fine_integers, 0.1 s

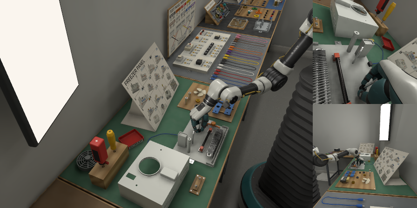R 548 -308 20, 3 14 -99, 96 -26 -1, 5, tips 15 32 124, 16 59 125, 7 45 63, -10 43 56, -22 41 51. Base. Camera 1183 322 927, -41 -65 -64, -83 55 -3
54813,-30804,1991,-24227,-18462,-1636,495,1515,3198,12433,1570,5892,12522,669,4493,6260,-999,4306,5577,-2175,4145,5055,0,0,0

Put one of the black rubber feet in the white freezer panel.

54801,-30869,1621,-24258,-18437,-1675,0,1608,4040,12223,1652,5129,12312,665,4492,6247,-1031,4248,5597,-2122,4106,5083,3,-5,-3
